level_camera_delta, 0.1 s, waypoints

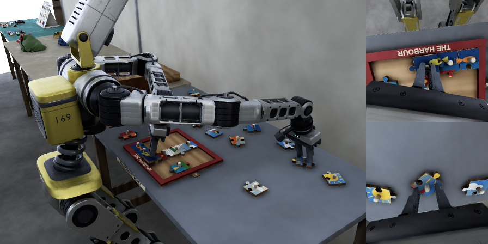R 397 656 1027, 22 97 14, -52 0 86, 34. L -140 646 1077, -25 97 -6, -22 0 98, 10. Base. Camera 1486, -2 44 90, 100 4 0

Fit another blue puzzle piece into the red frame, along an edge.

R500504500500499500500 L498501500501501500490 B499500500
